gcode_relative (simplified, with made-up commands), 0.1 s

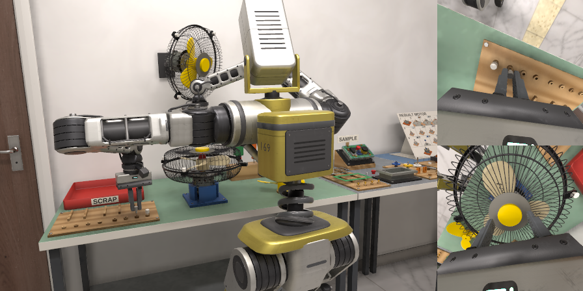R 409 91 237, 0 0 -100, 65 76 0, 69. L 320 367 49, 0 0 -100, -6 100 0, 12. Base. Camera -714 473 407, 92 -37 -16, -38 -92 -4

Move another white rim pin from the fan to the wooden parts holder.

T1 G91 G1 X-0.6 Y0.3 Z-5.8 A0.0 B0.0 C0.0 S65.9
T2 G91 G1 X-0.3 Y0.7 Z-3.7 A0.0 B0.0 C-4.1 S0.3
